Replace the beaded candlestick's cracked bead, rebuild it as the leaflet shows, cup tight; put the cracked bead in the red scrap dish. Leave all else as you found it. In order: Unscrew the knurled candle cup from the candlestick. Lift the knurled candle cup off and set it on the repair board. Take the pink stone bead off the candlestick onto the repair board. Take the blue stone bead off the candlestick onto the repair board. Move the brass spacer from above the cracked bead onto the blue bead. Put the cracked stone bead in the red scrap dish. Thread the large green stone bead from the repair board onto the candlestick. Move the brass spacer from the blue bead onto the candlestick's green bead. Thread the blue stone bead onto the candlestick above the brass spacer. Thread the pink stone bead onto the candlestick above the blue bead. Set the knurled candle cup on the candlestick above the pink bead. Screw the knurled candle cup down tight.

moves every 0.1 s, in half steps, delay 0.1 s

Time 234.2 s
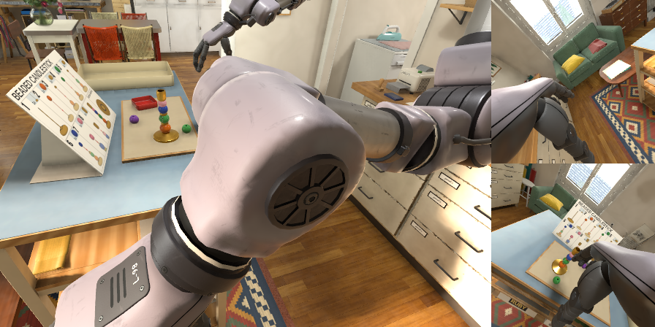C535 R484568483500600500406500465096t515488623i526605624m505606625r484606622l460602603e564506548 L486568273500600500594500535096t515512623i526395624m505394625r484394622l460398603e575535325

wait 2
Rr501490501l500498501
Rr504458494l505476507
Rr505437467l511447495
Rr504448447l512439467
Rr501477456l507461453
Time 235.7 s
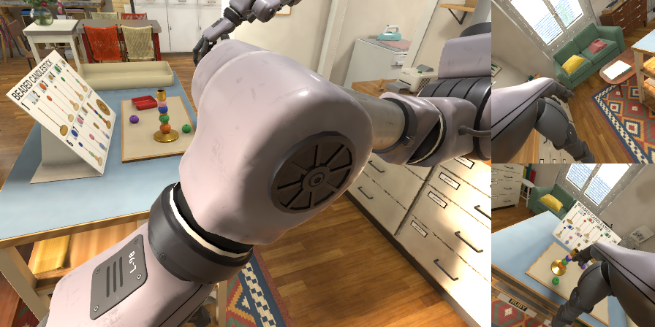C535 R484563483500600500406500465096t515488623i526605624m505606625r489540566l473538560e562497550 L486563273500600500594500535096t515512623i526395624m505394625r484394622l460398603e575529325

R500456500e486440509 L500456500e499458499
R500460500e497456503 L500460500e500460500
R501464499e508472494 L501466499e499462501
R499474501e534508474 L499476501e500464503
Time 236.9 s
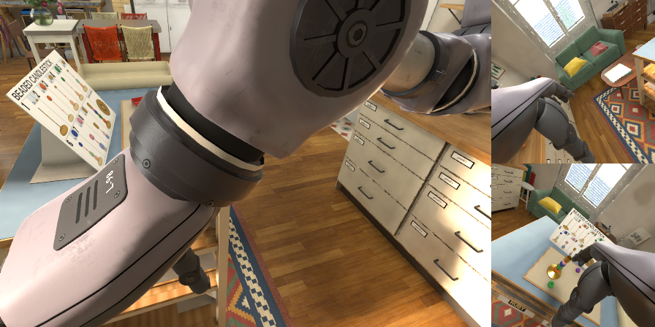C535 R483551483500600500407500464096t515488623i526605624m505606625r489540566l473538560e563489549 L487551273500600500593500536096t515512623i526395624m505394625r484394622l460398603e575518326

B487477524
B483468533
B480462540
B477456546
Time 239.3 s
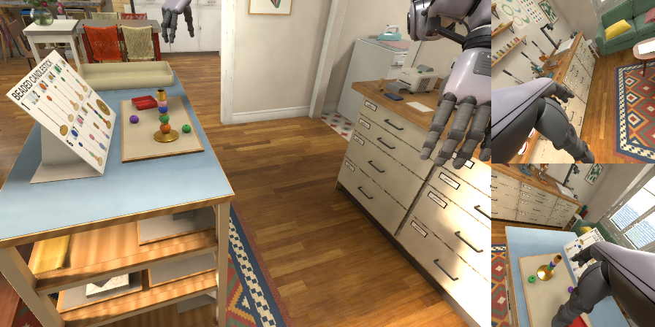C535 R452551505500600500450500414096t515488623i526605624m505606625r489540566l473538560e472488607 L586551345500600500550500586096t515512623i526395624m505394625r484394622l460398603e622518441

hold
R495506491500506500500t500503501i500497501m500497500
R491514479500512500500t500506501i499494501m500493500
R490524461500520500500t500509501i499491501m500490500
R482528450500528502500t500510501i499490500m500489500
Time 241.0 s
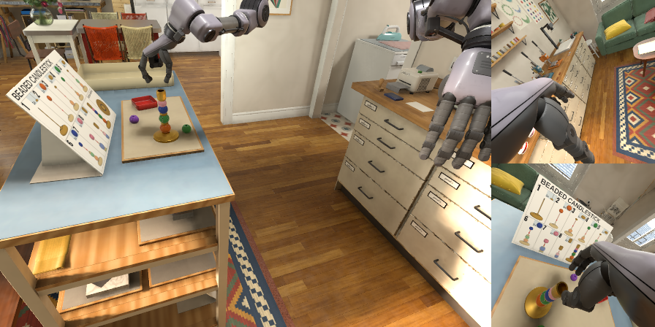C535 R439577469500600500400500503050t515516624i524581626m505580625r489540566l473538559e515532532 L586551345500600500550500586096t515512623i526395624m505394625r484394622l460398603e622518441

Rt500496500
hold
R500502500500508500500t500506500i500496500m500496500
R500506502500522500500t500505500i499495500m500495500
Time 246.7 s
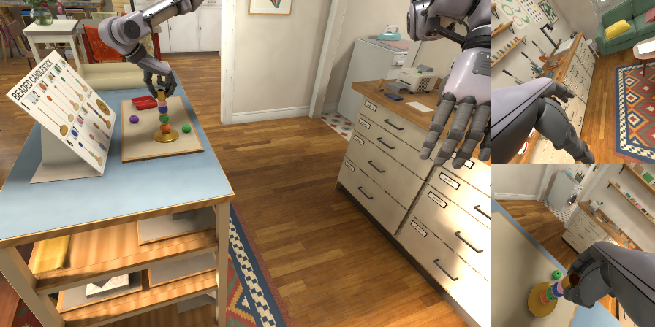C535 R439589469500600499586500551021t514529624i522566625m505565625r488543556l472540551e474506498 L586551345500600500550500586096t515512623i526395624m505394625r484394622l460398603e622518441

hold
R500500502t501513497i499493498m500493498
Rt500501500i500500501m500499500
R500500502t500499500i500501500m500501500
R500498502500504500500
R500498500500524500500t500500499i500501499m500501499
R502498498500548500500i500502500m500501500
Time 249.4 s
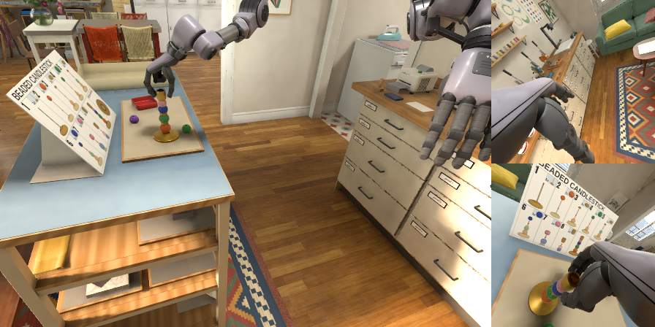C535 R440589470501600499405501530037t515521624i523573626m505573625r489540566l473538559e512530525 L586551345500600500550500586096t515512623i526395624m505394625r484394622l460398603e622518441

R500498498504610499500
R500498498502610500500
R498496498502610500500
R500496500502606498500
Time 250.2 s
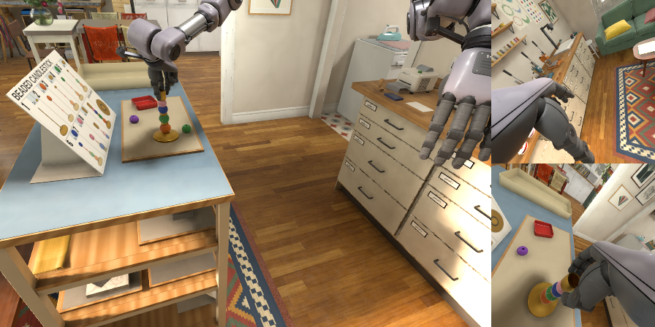C535 R439589469500600500515500599037t515521624i523573626m505573625r489540566l473538559e488514498 L586551345500600500550500586096t515512623i526395624m505394625r484394622l460398603e622518441

hold
hold
Rt500502500i500497500m500499501
Rt500505500i499494500m500496501
hold
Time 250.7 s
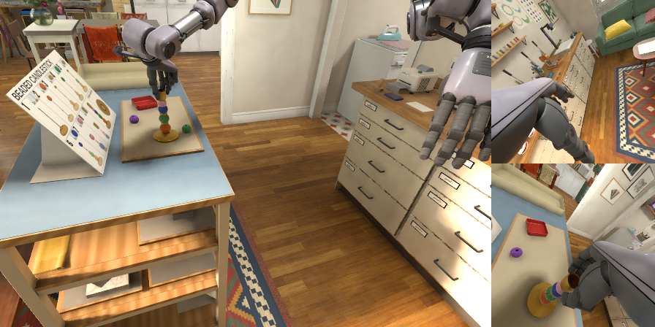C535 R439589469500600500517500598036t515522624i523572626m505572625r489540566l473538559e488513498 L586551345500600500550500586096t515512623i526395624m505394625r484394622l460398603e622518441

Rt500504500i499494500m500494500
Rt500504500m500494500
Rt500502499i500498499m500498499
Rt501509498i500495498m500497498r500500498l500500498
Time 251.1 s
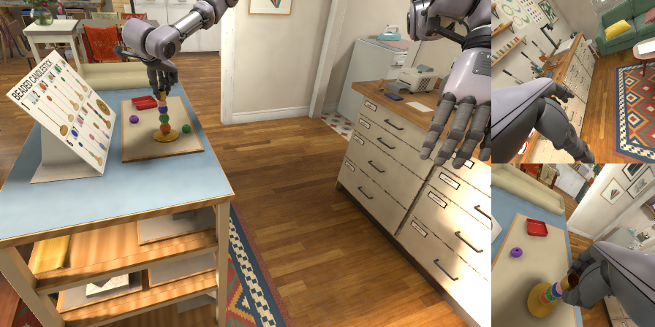C535 R439589469500600500517500598026t515525624i522566625m505566625r489540566l473538559e488513498 L586551345500600500550500586096t515512623i526395624m505394625r484394622l460398603e622518441

Rt501515496i499492498m500495497r500500497
R500500500500496500500t501516496i499492498m500494498l500500497
R500502500500476500500t501516496i499491498m500494498r500500497
R502502500500450500500t502516496i499490497m500493498r500500497l500500498
R502502500500420500500l500500498
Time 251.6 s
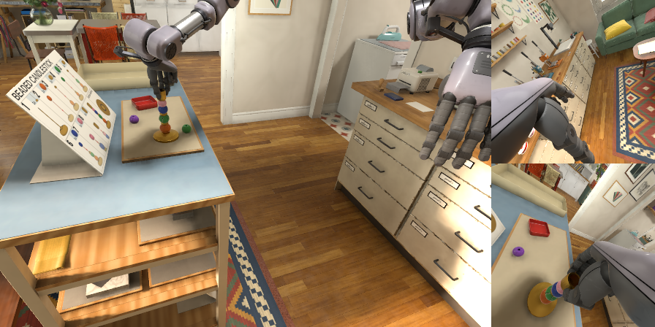C535 R439589469501600500504500600023t515527624i522566625m505565625r489540562l473538556e492516500 L586551345500600500550500586096t515512623i526395624m505394625r484394622l460398603e622518441

R500504500500400500500m500494498r500500497l500500498
R502504500498390502500l500500498
R502502500498390502500
R502502500500390502500r500501498l500501498
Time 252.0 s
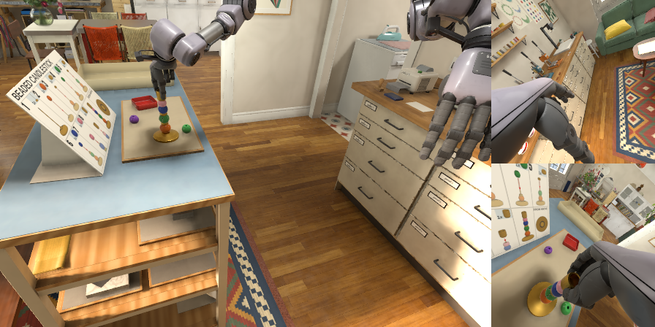C535 R439589469501600500436501577023t515528624i522566625m505564625r489540559l473538554e507527515 L586551345500600500550500586096t515512623i526395624m505394625r484394622l460398603e622517441

R502502500500390500500
R502502500498388500500
R502502500498388500500r500501499l500501499
R502502502498390500500
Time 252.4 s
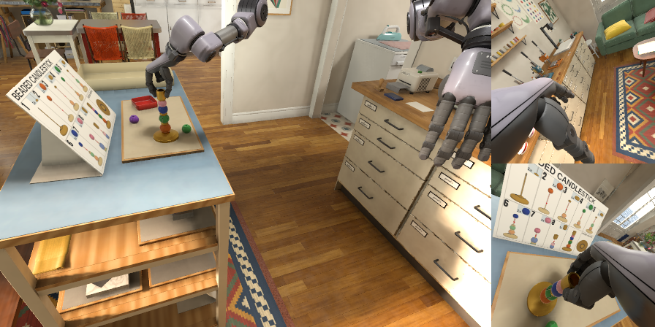C535 R439589469501600501400501505022t515528624i522566625m505564625r488541557l473539552e514532534 L586551345500600500550500586096t515512623i526395624m505394625r484394622l460398603e622517441

R502502502498388500500
R502502502498390500500
R502502502498390498500
R502502502498388498500
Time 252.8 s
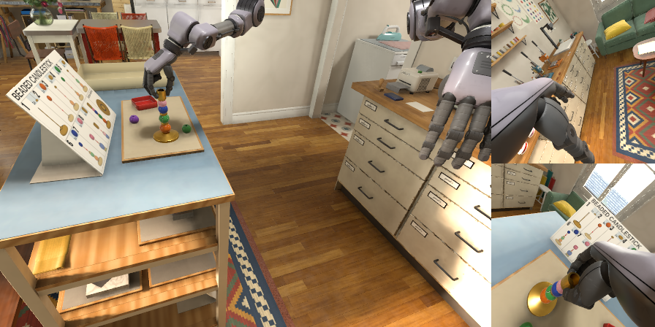C535 R439589469500600501430501429022t515528624i522566625m505565625r488542556l472539552e506532550 L586551345500600500550500586096t515512623i526395624m505394625r484394622l460398603e622517441

R502502502498390498500
R502502502497390496500
R502502502499390496500
R502502502500390498500
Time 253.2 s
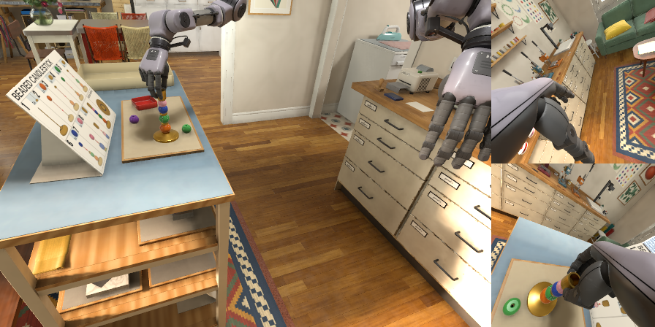C535 R439589469499600501504501400022t515528624i522566625m505565625r488542556l472539552e486527553 L586551345500600500550500586096t515512623i526395624m505394625r484394622l460398603e622518441

R502502502499388496500
R500502502499388496500
R500502502502388498500
R502502502502388500500
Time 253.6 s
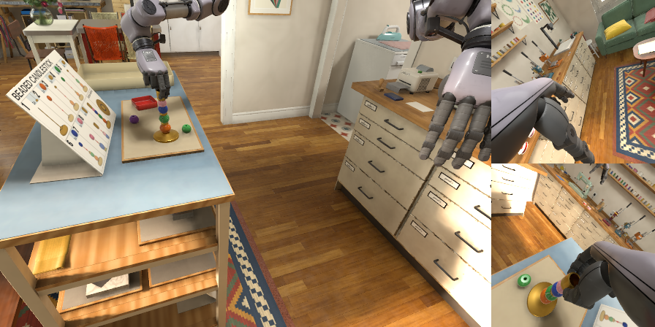C535 R439589469499600499577500436022t515528624i522566625m505565625r488542556l472539552e474521533 L586551345500600500550500586096t515512623i526395624m505394625r484394622l460398603e622518441

R502502502502390500500
R500502502502390500500
R500502502502392500500
R502500502504412499500
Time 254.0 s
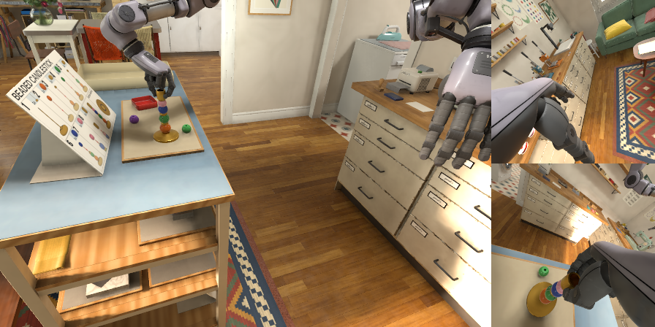C535 R439589469500600498599500514022t515528624i522566625m505564625r488542556l472539552e473510507 L586551345500600500550500586096t515512623i526395624m505394625r484394622l460398603e622518441

R502500502504434501500
R500502502502466502500
R500502502502488502500
Rt501517495m500496499r500501499l500501499
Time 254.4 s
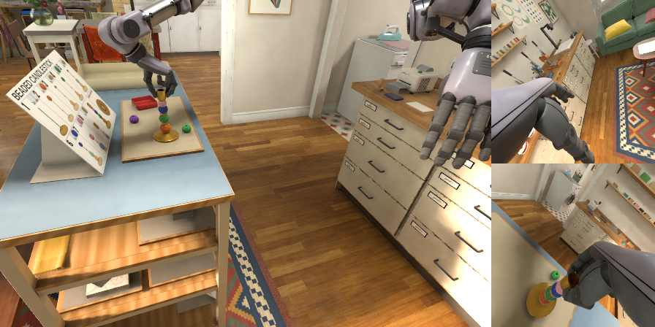C535 R439589469501600499586499552023t515527624i522565625m505564625r488542556l472539552e474506498 L586551345500600500550500586096t515512623i526395624m505394625r484394622l460398603e622518441

Rt500514496i499491498m500497499
R500502502500500502500t500511497i499493498
R500500502t501504499i500498499m500499499r500500501
R500500502500504500500t501500500i500501500m500500499r500499501l500499501
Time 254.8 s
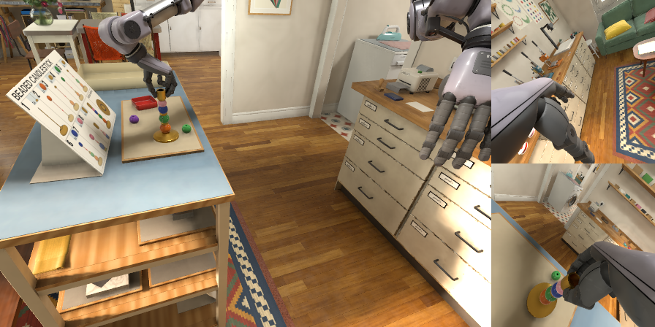C535 R439589469500600500585500552023t514527624i522565625m505564625r488543555l472540551e475506499 L586551345500600500550500586096t515512623i526395624m505394625r484394622l460398603e622518441

R500498500500524500500t501500500m500501500
R500498500500550500500t501500500i500501500
R498500502500580500500t501500500i500501500m500501500
R498502502500600500500t501498500i500503500m500503500
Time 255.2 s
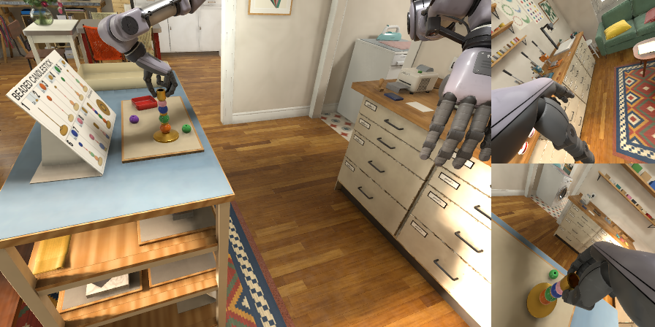C535 R440588469500600500594500535026t515525624i522567625m505565625r488542556l472539552e474509503 L586551345500600500550500586096t515512623i526395624m505394625r484394622l460398603e622518441

R500500502500608500500t500495500i501506500m500506500r500499503l500499502
R500500500498610500500m500506501r500499505l500499504
R500500500496612499500t499498500r500498506l500499505
R500500500496612499500i500501500r500499506l500499505
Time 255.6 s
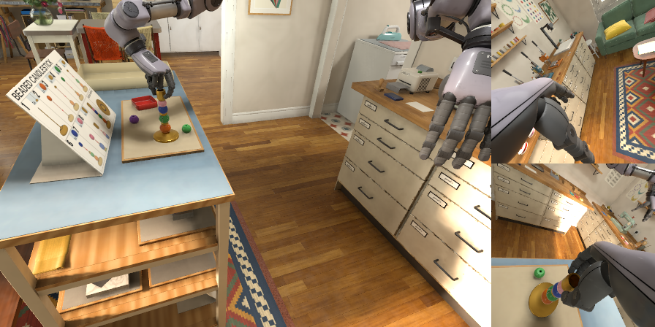C535 R439589470499600501587501450036t515521624i523573625m505572625r488541560l473538554e474522534 L586551345500600500550500586096t515512623i526395624m505394625r484394622l460398603e622517441

R502498500498612500500l500499504
R502498500498610500500r500500503
R502500500496612501500
R502500498496610503500
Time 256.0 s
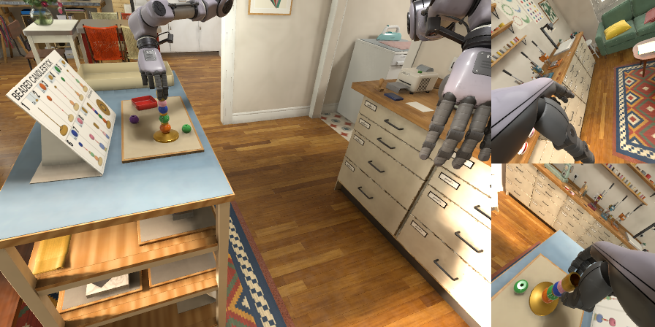C535 R439589470501600502521502402037t515521624i523573625m505573626r489540565l473537559e486527553 L586551345500600500550500586096t515512623i526395624m505394625r484394622l460398603e622517441

R502498498498610502500
R502498498498612502500
R500498498499610504500
R501498496501610504500
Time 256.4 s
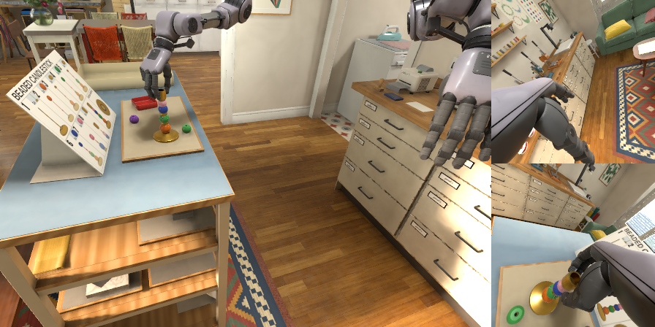C535 R440589470502600501442501418037t515521624i523573625m505573626r489540566l473537559e506532551 L586551345500600500550500586096t515512623i526395624m505394625r484394622l460398603e622518441

R501498496500612502500
R499498496501610504500
R499498496503612504500
R501498494502612502500
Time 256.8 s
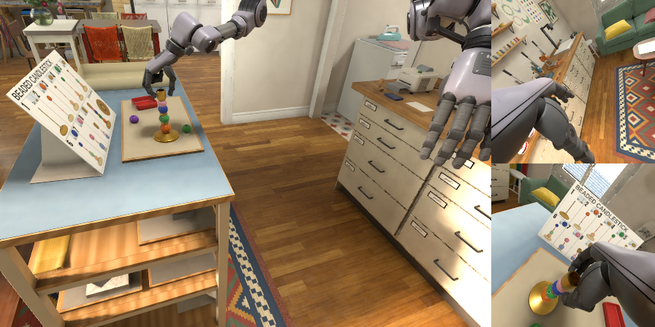C535 R440589470502600500401502488037t515521624i523573625m505573626r489540566l473537559e514532534 L586551345500600500550500586096t515512623i526395624m505394625r484394622l460398603e622518441

R499496496500612502500
R500496498502612502500
R500498498502610502500
R499498496502612500500
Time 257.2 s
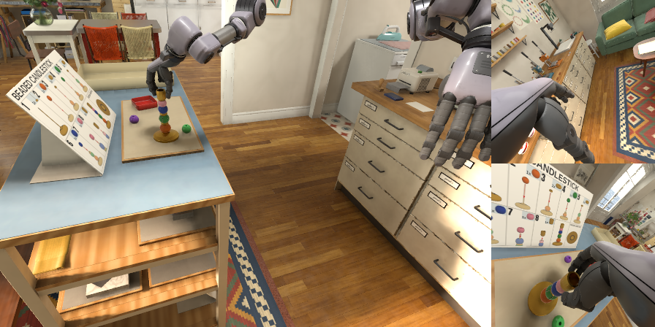C535 R440589470501600499424501565037t515521624i523573625m505573626r489540566l473537559e507527515 L586551345500600500550500586096t515512623i526395624m505394625r484394622l460398603e622518441

R498498498502612500500
R496496499504604499500
R498496498502588498500
R500494498502568498500
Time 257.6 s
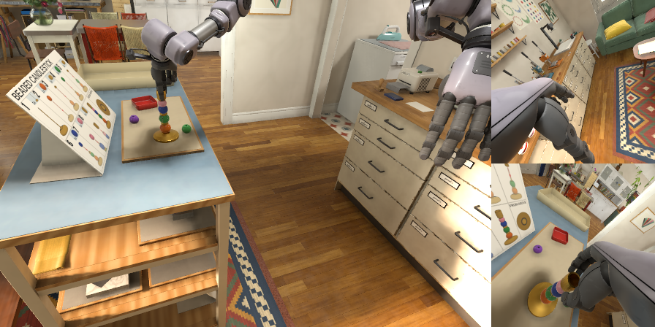C535 R440589469500600500494500600037t515521624i523573625m505573626r489540566l473537559e492516501 L586551345500600500550500586096t515512623i526395624m505394625r484394622l460398603e622518441

R500498500502536498500
R500498500500512500500
R500500500500502500500
hold
